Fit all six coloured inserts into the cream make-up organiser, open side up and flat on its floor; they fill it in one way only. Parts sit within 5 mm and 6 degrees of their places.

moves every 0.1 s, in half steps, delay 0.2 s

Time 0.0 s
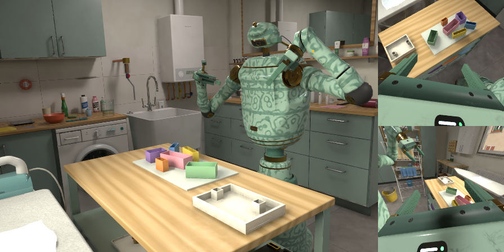C511 R529518649515507401406470483110e531570746 L582518559433573492512521597110e663531542

hold
B502501499
B506503496
R499500499 L499500499 B511507492
B516510488
B521513484
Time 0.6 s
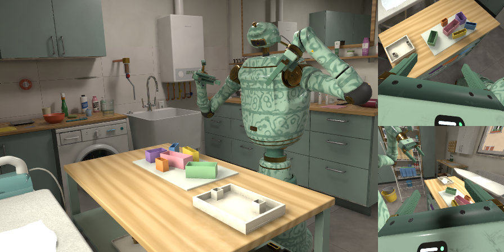C511 R527517648514507401406470484110e530570744 L579518557432573493513522597110e660531539

B525515481
B529517479
B531518478
B531519477
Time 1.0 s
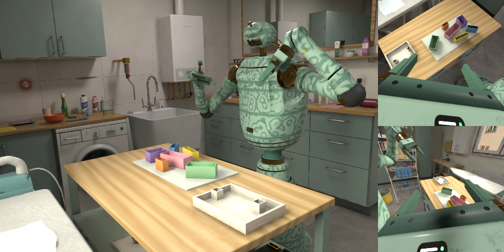C511 R519518643509507401405470489110e528570739 L566518549432573496518521596110e646530527

B530518478
B529517479
B527516481
B523514483
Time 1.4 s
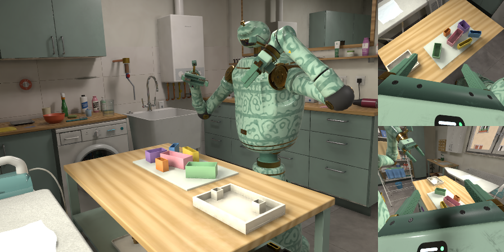C511 R509518637502507400405470496110e524570732 L550518540432573501525521595110e628530514

B519511486
B514508490
B508505495
hold
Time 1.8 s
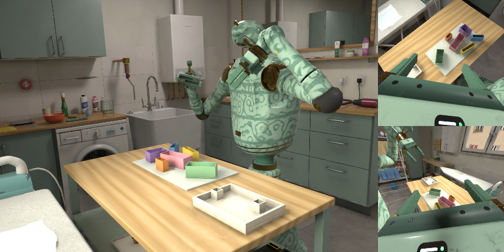C511 R502518633498507400405470500110e521570728 L539518535432573504528521593110e616530505

hold
hold
hold
hold
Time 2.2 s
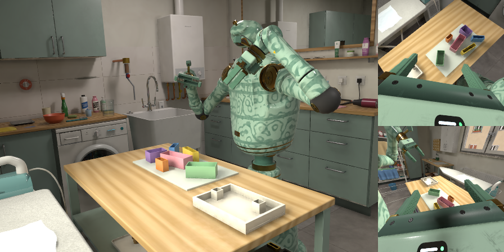C511 R502517633498507400405470500110e521570728 L538518535432573504529521593110e615530505

hold
hold
hold
L497502500503500500500
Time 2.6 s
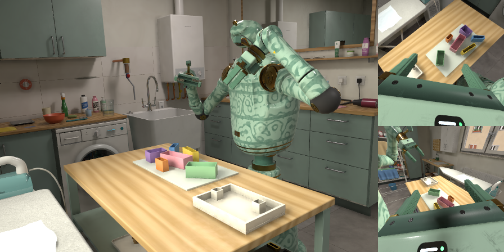C511 R502518633498507400405470500110e521570728 L538518535432573504529521593110e615530505

L494504501506498499500
L490506500510498500500
L486510499513496500500e486520502
L480516500518496499500e478528503
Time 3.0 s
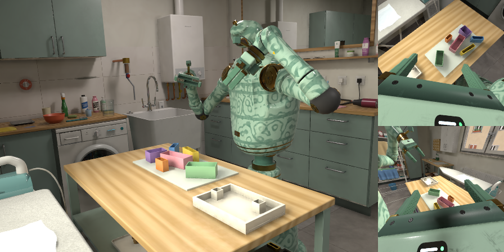C511 R502518633498507400405470500110e521570728 L537519535432573506528518594110e615531505

L472518504521496499500e473532502
L465522506524496498500e472532504
L459524511527496498500e465534506
L454528518530496497500e458536508
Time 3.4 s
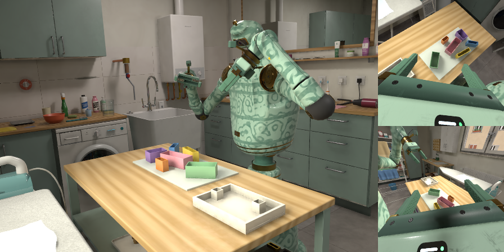C511 R501518633498507400405470500110e521570728 L531523536433573515525503597110e609537506

L447530527530496493500e448536508
L439532537530498493500e442534511
L434534547530502490500e433532515
L431534558528504489500
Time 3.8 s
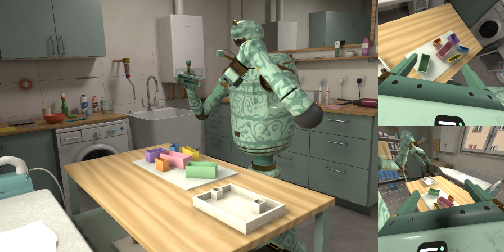C511 R502518633498507400405470500110e521570728 L520529542436571530523480595110e599544507

L430532572524504488500
L428534584521506486500
L431532593517508485500e413508524
L437532603512508484500e414496527
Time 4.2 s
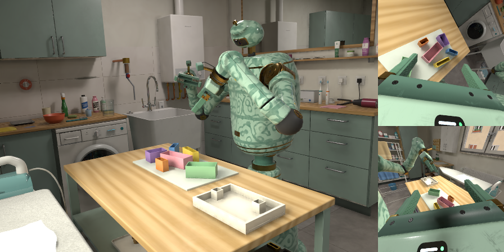C511 R502518633498507400405470500110e521570728 L505537557445571545523461589110e582549512

L445532609505508484500e411488530
L449532612499510484500e412480533
L458536611494510485500e415472536
L466538605488508486500e421466538
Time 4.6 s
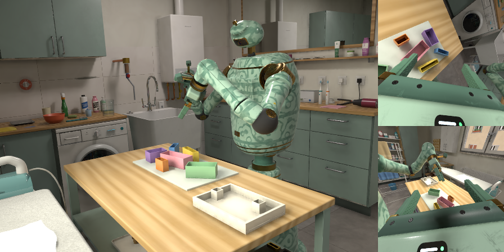C511 R502518633498507400405470500110e521570728 L492545580458575551523455586110e563547518

L473540595484506488500e426460537
L478540584480504490500e434456537
L484542571478502493500e441454538
L486542557475502496500e448452536
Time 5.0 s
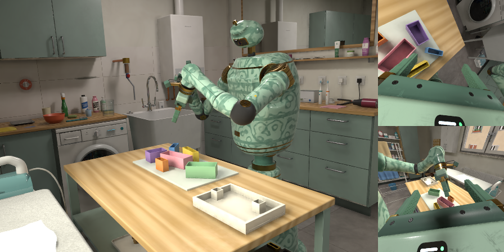C511 R501518633498507400405470500110e521570728 L486554600468584543523463590110e546538527

L487542543474500498500e455452533
L487540530474500501500e460454535
L488534519476498502500e470456530
L490530510478498503500e475460526
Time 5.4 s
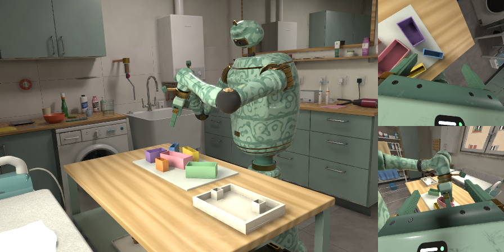C511 R501518633498507400405470500110e521570728 L483563610470592526523480595110e536528534

L490524503479498504500e479466524
L490520500484498505500e484470518
L491514498488498503500e489476514
L497508498492498501500e492484511
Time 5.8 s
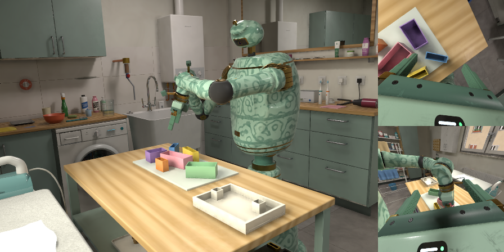C511 R501518633498507400405470500110e521570728 L481569611467594512522496597110e532521539

L498502499494500501500
hold
hold
hold
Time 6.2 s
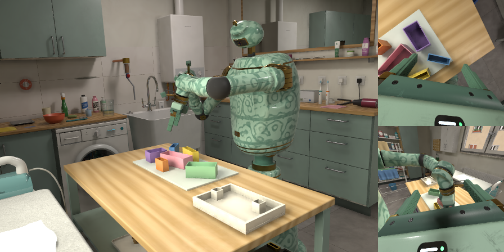C511 R501518633498507400405470500110e520570728 L480570611466594507522500598110e531518541

hold
L501502498500500500493
L501514498
L500528500
L500546500
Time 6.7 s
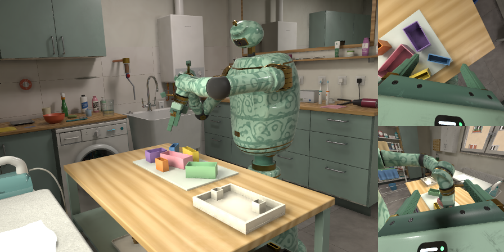C511 R501518633498507400405470500110e521570728 L480571611467594507522500598103e531519541

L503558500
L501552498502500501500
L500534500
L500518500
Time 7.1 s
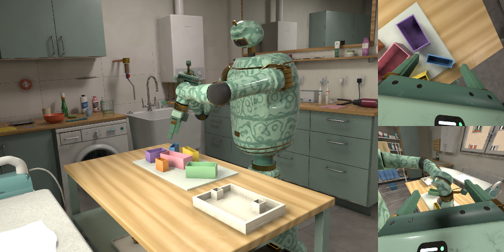C511 R501518633498507400405470500110e520570728 L480582611466594508522500598103e531526541

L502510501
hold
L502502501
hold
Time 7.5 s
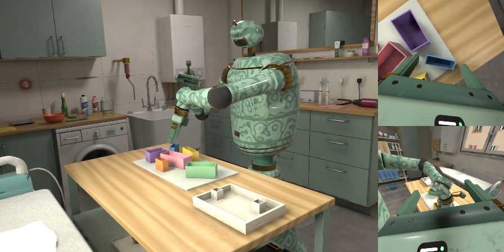C511 R501518633498507400405470500110e520570728 L480585611466594508522500598103e532528541

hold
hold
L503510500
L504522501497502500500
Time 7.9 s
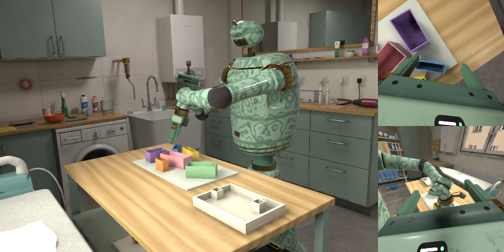C511 R501518633498507400405470500110e520570728 L480585611466594508522500598103e532528541

L504530501
L502532501
L502532501
L503530500
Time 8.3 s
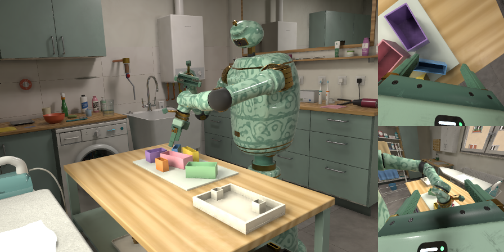C511 R501518633498507400405470500110e520570728 L480590611466594507523501597103e532531542

L504530501502500497470
hold
hold
hold
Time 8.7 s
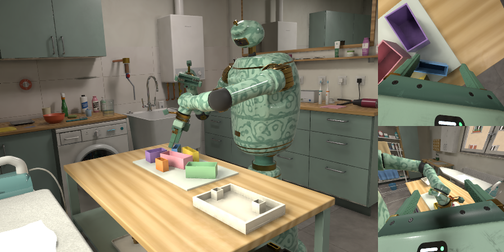C511 R502518633498507400405470500110e521570728 L480591609463593503522505597075e532530543

hold
L506528512510500493500
hold
hold
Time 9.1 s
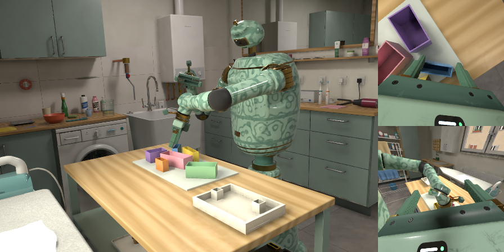C511 R502518633498507400405470500110e521570728 L480591609463593503522506597075e531530543

hold
L509528512510500493523
hold
hold
hold
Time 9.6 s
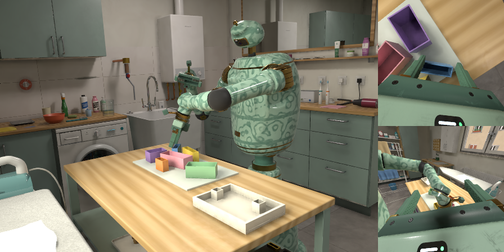C511 R502518633498507400405470500110e521570728 L480591611464593503523506597092e531530544

L500522493
L502512494
L502500494
L501486496
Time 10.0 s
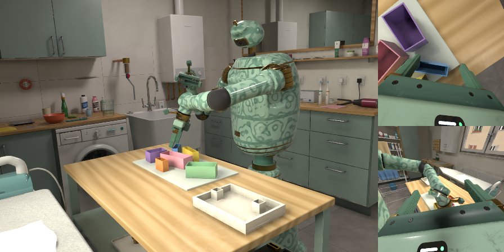C511 R502517633498507400405470500110e521570728 L481591612464593504523505597097e531530544

L501476498507500498500
L502476501
L503484502
L502492501
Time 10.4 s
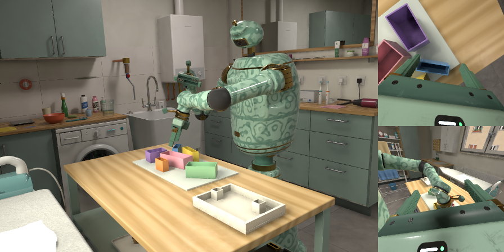C511 R501518633498507400405470500110e520570728 L481588611466594506523502597098e531529542

L503494500
hold
L503498500502500501505
hold
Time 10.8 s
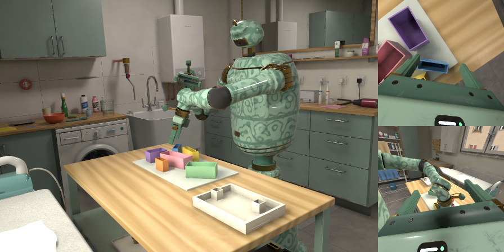C511 R501518633498507400405470500110e520570728 L481586611466594507523501597098e532528542

hold
hold
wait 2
L505502494498498499500
L509506484500496497500
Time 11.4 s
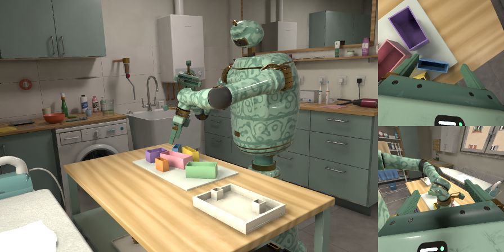C511 R501518633498507400405470500110e520570728 L481586611466594508523500597103e532528541

L513512477500494497500
L514520475498492499500
L511526483
L505528494500498500500
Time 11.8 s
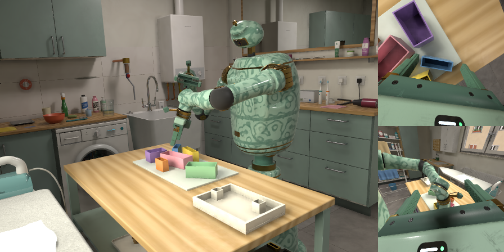C511 R501518633498507400405470500110e520570728 L483589607467594506519501598103e534529539

L501526498
L502522501
L502512501
hold
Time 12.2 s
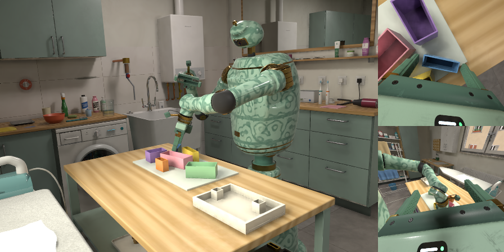C511 R501518633498507400405470500110e520570728 L484594606467594505518501598103e535532538

hold
L500498500500500500471
hold
hold
hold
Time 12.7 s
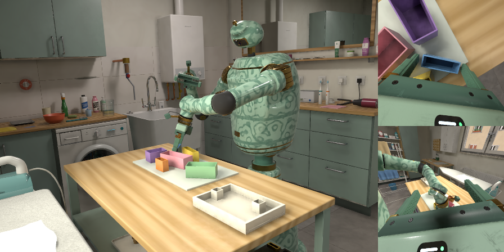C511 R501518633498507400405470500110e520570728 L484594606467594505518501598086e535533538

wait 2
L503486500
L503470500
L500444500
L502426497
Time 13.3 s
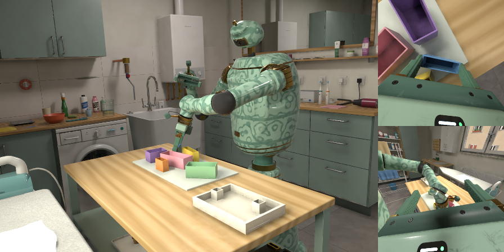C511 R501518633498507400405470500110e520570728 L484593606467594505518501598084e535531538

L510422477500496500500
L518432451500492500500
L527458415501486498500
L536486387501482498500
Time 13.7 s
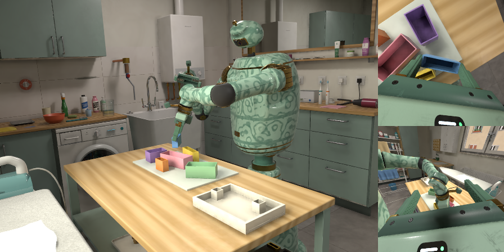C511 R501518633498507400405470500110e521570728 L485578603467594505516501599084e536522533

L540500372500478500500
L542502369498478499500
L544502370498478499500
L544504370498478499500
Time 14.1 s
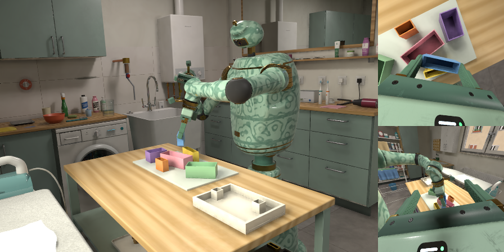C511 R501518633498507400405470500110e521570728 L492575579466594501502500600084e554520516

L544504370498478499500
L544504370500478500500
L544502370500476500500
L544502370500476500500
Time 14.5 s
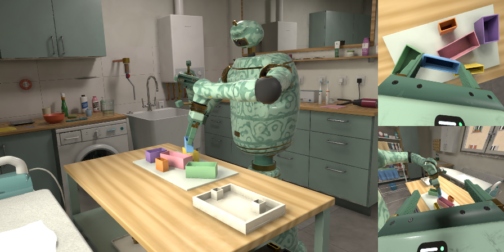C511 R501518633498507400405470500110e521570728 L501575551467594496487500599084e577520505

L544502373498478499500
L544502373498478499500
L544500373500478500500
L545502371499478502500
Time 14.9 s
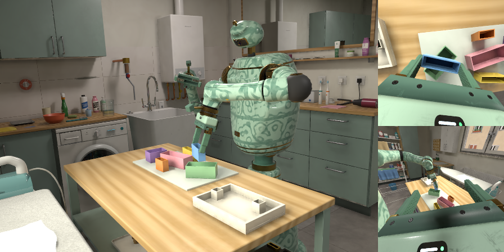C511 R502518633498507400405470500110e521570728 L510576524469594490470500596084e597518501

L545502371499478502500
L546500374498478499500
L545500376498478499500
L543502377499478502500
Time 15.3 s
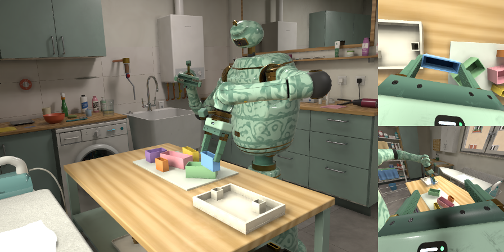C511 R502518633498507400405470500110e521570728 L519577496470594486455499590084e609516502

L537504395499482502500
L530508417500486500500
L518516453498492499500
L506522482
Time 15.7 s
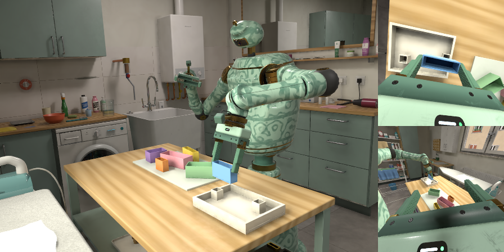C511 R502518633498507400405470500110e521570728 L528577472473594482443499582084e612516502

L501518496
L500510500
L500506503500498500500
hold
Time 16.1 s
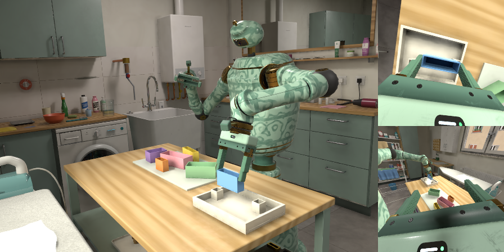C511 R501518633498507400405470500110e520570728 L529581467473594480441500581084e612516502

L499500502
hold
hold
hold
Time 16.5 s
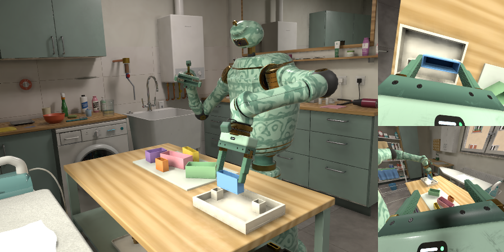C511 R502518633498507400405470500110e520570728 L529582467474594480441500580084e611517502

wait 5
L502500501500502500500
L502504501498502499500
L502516501498502499500
L500524503
L502524501
L500520500
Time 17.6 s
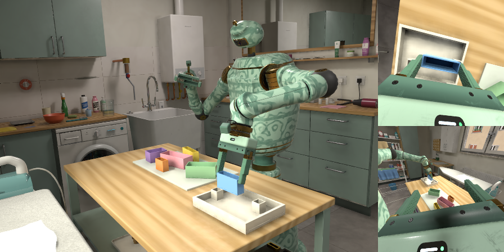C511 R502518633498507400405470500110e520570728 L529585468474594480442501581084e611517502

L500520500
L499522502
L499524502
L499522502
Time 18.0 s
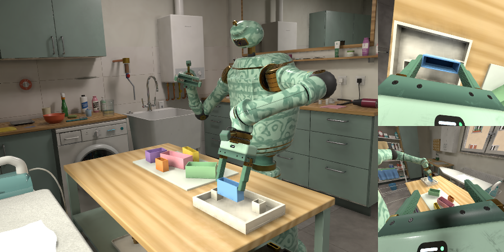C511 R502518633498507400405470500110e520570728 L529589468474594480442501581084e610518502

L500516503
L502510501
L502506501
L500504500
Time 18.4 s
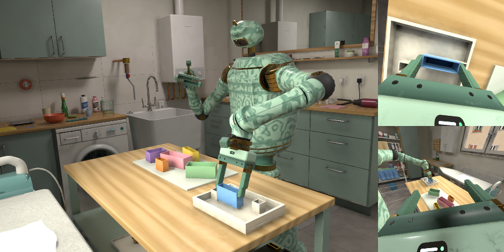C511 R501518633498507400405470500110e520570728 L529594468474594480442501581084e609519502

hold
hold
hold
L500502500500500500511
hold
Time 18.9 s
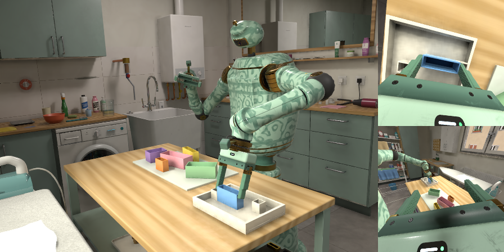C511 R502518633498507400405470500110e521570728 L529594468474594480442501581084e609519502

hold
hold
L502490501
L502478501
